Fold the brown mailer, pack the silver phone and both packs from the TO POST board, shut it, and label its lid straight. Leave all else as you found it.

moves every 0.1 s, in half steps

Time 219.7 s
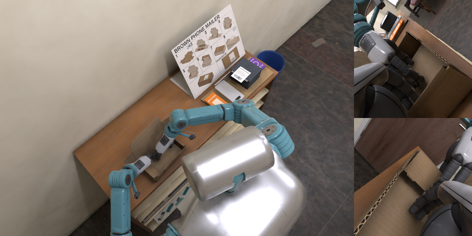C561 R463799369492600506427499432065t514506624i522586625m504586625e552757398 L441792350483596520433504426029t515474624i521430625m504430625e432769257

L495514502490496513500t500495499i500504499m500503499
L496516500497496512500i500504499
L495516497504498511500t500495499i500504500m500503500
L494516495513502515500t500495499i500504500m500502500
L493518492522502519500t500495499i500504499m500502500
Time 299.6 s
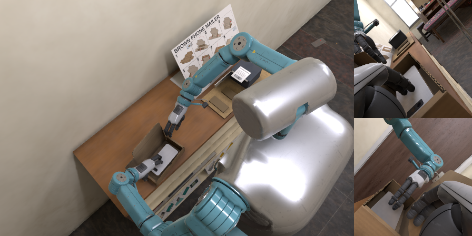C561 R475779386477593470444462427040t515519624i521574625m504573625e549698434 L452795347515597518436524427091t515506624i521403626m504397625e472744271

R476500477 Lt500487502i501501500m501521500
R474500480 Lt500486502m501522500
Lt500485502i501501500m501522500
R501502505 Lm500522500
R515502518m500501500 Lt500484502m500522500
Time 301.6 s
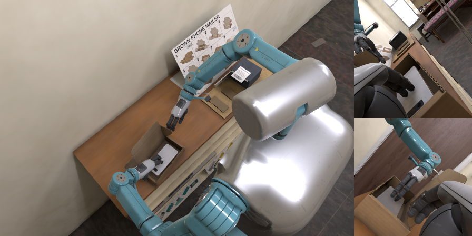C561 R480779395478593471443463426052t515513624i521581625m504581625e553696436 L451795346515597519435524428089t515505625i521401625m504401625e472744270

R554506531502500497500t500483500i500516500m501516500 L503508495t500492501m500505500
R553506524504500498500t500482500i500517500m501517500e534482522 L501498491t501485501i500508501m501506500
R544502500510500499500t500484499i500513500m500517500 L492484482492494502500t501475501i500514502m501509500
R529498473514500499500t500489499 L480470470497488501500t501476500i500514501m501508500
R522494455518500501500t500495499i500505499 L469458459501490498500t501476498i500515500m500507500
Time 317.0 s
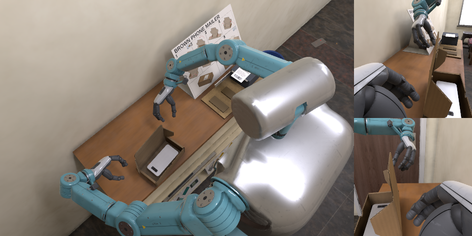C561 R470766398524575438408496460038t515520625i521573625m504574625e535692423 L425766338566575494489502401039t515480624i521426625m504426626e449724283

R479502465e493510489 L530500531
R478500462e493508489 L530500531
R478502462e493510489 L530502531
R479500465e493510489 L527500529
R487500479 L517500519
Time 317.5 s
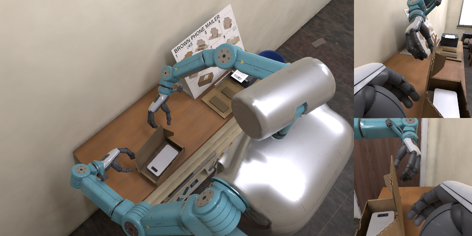C561 R464766388524575438408496461038t515520625i521573625m504574625e533695420 L432766346565575494489502401039t515480624i521426625m504426626e453728284

hold
hold
L500502500
hold
hold
hold
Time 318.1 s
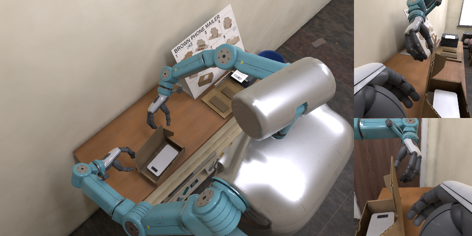C561 R464766388523575438408496461038t515520625i521573625m504574625e533695420 L433766346566575495489502401039t515480624i521426625m504426626e453729284

L503498499
R503500499
hold
R500500500
hold
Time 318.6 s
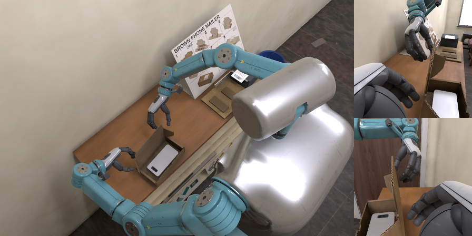C561 R464766388523575438408496461038t515520625i521573625m504574625e533695420 L433766346566575495489502401039t515480624i521426625m504426626e453729283

hold
R502502492499502502500t500501500i500499500m500499500 L508500502504500500500t500499500i500501500m500501500
R505502484499504502500t500505500i500497500m500497500 L519498504507500500500t500493499i500504499m500503499
R506500482499506502500t500507500i500495500m500495500 L520500505505496499500t500496500i500504500m500505500
R504500481501508503500i500495500m500495500e516496521 L513502505504490498500t500497500i500504500m500505500
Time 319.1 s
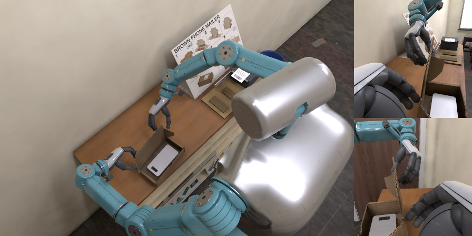C561 R465766385520575437407495464029t515525625i521569625m504570625e534693422 L436766347566575499491506401031t515476624i521430625m504430625e455731281

R501502487501512503500t500503499i500498500m500499500e519502523 L510502506504484498500t500498500i500497500m500504500
R498502492499514502500t501509498i500494499m500497500e523502520 L508502507504480498500t500494499i500503499m500502499
R497500494497516501500t500500499i500499500m500498500 L508502507503480499500t502481495i499512497m500505498
R496500491497518501500m501500500 L508502507503482499500t502484496i499511498
R497502489497518501500t500504500i500499500m500500499 L507500504501488498500t501492498i500504500m500502500
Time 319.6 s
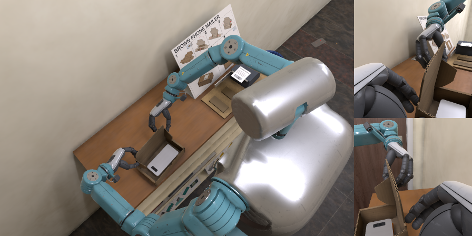C561 R464766382510574434403493477027t514525624i521566625m505567625e539693427 L438766349566574511508508401018t515469623i520436624m504436624e460736275

R496502491499516502500t501502500i500501500m500499500e523510516 Lt501499500i501500501m500499501
R497504494498510503500m500499500e517514510 L503502502
R500506496i500501500 L503506502503500499500
R500506496t501504500 L504508500t501496500i500501500m500501500
R500506496t501504500 L504508500
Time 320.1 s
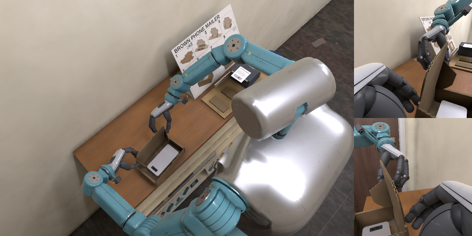C561 R464767381505574433402492483028t515524625i521567625m505566625e542695429 L438767349566574513509509401020t515471624i521435625m504436624e461736274

hold
Rt501505499
Rt501506499
Lt500498499i500499500m500499500
Rt501506499 Lt500499500
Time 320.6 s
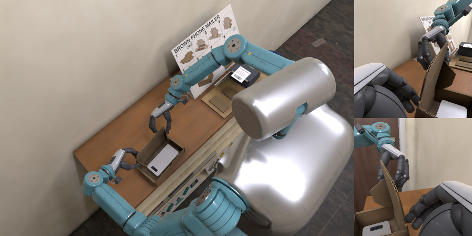C561 R464767381505574433402492483026t515525625i521567625m505566625e542696429 L438767349566574513509509401020t515471624i521435625m504436624e461737274

Lt501500500i500499500
R498502499499500502500t501506499 L503504502502502501500
R505504496499502506500 L508506498506504501500t501500500i500499500
R513508494498502511500t501506499 L512510491515506502500m500499501
R516510493497500512500 L516514488520508502500t500499500
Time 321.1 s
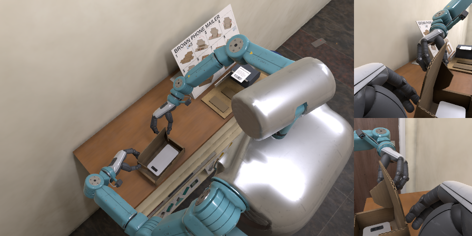C561 R465768380501573432402486484024t516528624i521567625m505566625e545698431 L440768348566573517506517402024t515473624i521433625m504435625e463737273

R514510492498500515500t500505499 L517516487521506500500t500497499i500501500
R514510492497498517500 L517516487521506500500i500502500m500501499
R514512492497496517500 L517516487520508502500t500496500i500503500
R512512491499494518500t499504499 L519518488520510502500t500496499i500505499
R512512491499494518500 L518520489520510502500m500501500
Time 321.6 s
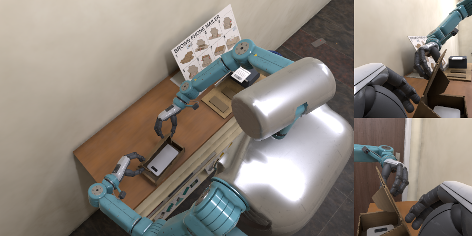C561 R469771378492572431406472481024t516528624i521567625m505566625e552706433 L443771345566570526500535406022t515471624i521432625m504436624e467740271

R511512493498494520500t498503499 L514516492513506501500i500505499
R510514494497494517500
R507512495497496512500 Lt499497500
R504506498 L502506501499502502500
Rt499501500
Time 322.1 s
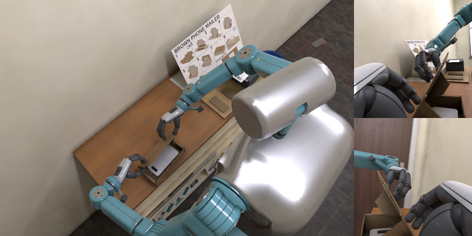C561 R471773377487570429410462479023t515529624i521567625m505566625e557714432 L444772344566570528499539408022t516471624i521433625m504436624e468741271

L502504501i500503499
Ri500499500 Lt499498500i500502500m500499501
Rt500501500 Lt499499500
Rt500501500 Lt499500500i500501500m500499500
R502504497502498504500t501500500 L504506498503502502500
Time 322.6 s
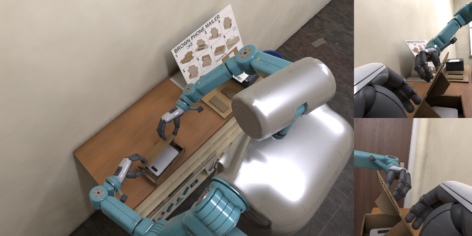C561 R471773377487570429410462479024t514528624i521567625m505566625e557714432 L444772344566570528498539408023t515472624i521433625m504435625e468741271

R507510495503496511500 L508512493511506504500
R513514494503494518500 L510516490517508507500i499500500
R514516492504492521500 L512518491518508508500t499500500
R511516493504490521500i500498500 L512518491518510508500i500501500
R511518493505490519500 L512520491517510510500
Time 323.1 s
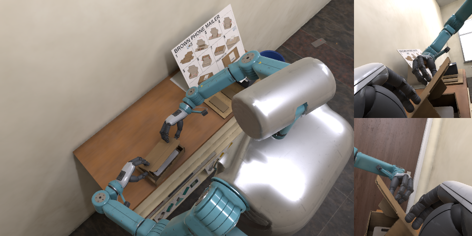C561 R474776375481570431419448471025t515527624i521567626m505566625e560720430 L446776342563569534489552415024t515473624i521432626m504435625e470743272

R509518492505492519500 L511520493519510511500m500499501
R509518492507492520500t499500500 L511520493518510513500i500501500
R508514493507492516500 L507516495513508510500t501500500
R504508498 L505508499507504504500
L503504499
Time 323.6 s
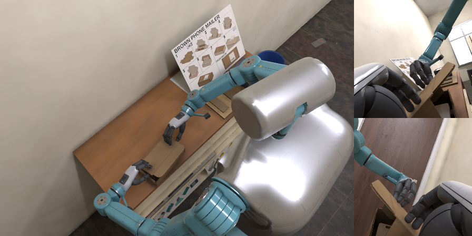C561 R475780374476570433428441464025t515527624i521566626m505566625e561724427 L448779340560570539480560423025t515474624i521432626m504434626e470743273

R498500499500500500500
Rt500501500i501499499
R500500500
hold
R500500500503498499500t500497500i500504500m500504500 L500500500495504504500
R499500502507494495500t500496500i499505500 L498498499483510513500
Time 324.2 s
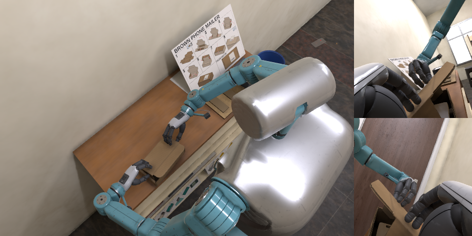C561 R475780374477571434428442462028t515525625i522568625m504568625e561724427 L448779340560572535477558421026t515474624i521432626m504433626e470743273

R501498503512492491500t500496500 L498498499481512517500t500501500i500499500m500499500
R501498505513490489500 Lt500502500i500498500m500499500
R502500504517490491500t500496500i500504501m500504501 L495498497495502501500t500501500i500499500m500501500
R505504503522488494500 L490492497493502500500t500501500m500500499
R507508500526490503500i500503500m500503500 L486488496493502500500t500505500i500496500m500495499
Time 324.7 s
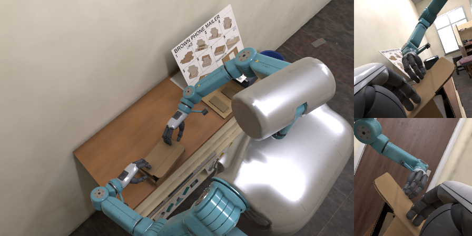C561 R476780375488582444429454447040t515520624i521575626m504573626e556716430 L446778339556579525470548418029t515475624i521430626m504431626e468741272

R510516494526496515500 L484484495493502500500t500504500i500496500m500495500
R511522493524500523500 L486486496493502500500t500503500i500498500m500497500
R510522494522500526500 L492492498
R507524495521500528500i500498500
R507526495522500529500
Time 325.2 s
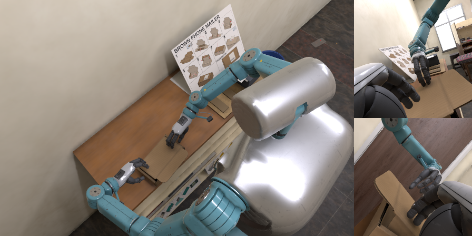C561 R478785374469587462440451437041t515519624i521576625m504574625e561718431 L444776338557580521469545416036t515479624i521427626m504427625e465739273

R506522497519500523500i500497500
hold
Ri500496500
R500504500502500501500
hold
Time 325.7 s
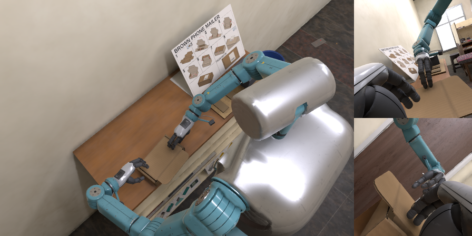C561 R478787374462587468444451434041t515519624i521575626m504574625e565721431 L444776338556580522469545416036t515479624i521427626m504427625e465739273

Ri500496499
Lt500502500i500499500m500499500
L500500507492488502500t500507500i500493500m500493500
L501498514483476506500t500512500i500488500m500488500e517506466
L503498515480470507500t500512500i500488500m500488500
Ri500496500 L503498515480468507500
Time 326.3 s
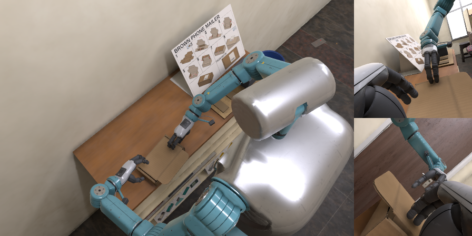C561 R478787374462587468444451434041t515519624i521575625m504574625e565722431 L444776341551584521479535409058t515489624i521416626m504416626e468740267

L502498517482468508500
L501498519482468508500
L501498519480468507500
L502498517480468507500
L502498517479470509500
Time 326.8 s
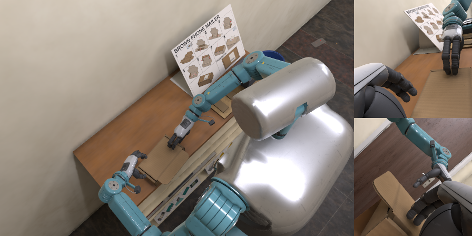C561 R478787374462587468444451434041t515519624i521574626m504574625e565722431 L444776345539590518506517402064t515493624i521413626m504413626e472742261

L501498519479470509500
L501498519480468507500
L501498519480468507500
L501498519480468507500
L501498519481468510500
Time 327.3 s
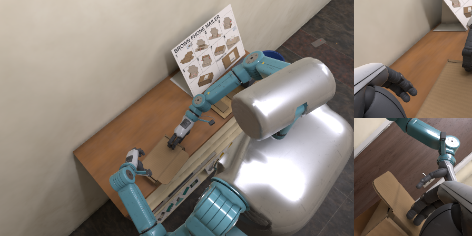C561 R478787374462587468444451434041t515519624i521574626m504574625e565722431 L444776350529595509534499406064t515493624i521413626m504413626e474743262

Ri500496499 L502498520479470509500
L502498520480470507500
L500500521480468507500
L501500519479468509500
L501498519479468509500
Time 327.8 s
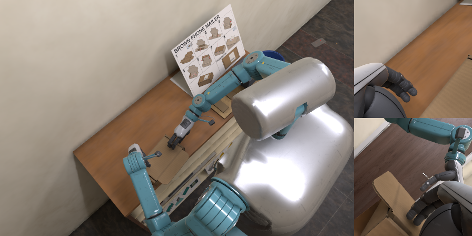C561 R478787374462587468444451434040t515519624i521573625m504574625e565722431 L444776354520598498560486421064t515493624i521413626m504413626e475745271

Ri500498500 L500500521480470507500t501502500i500498500m500498500
L505504524479474504500t501505500i500495500m500495500
L512510523480478502500
L525520528482486494500t500503500
L537530533485494487500t500499500m500502500
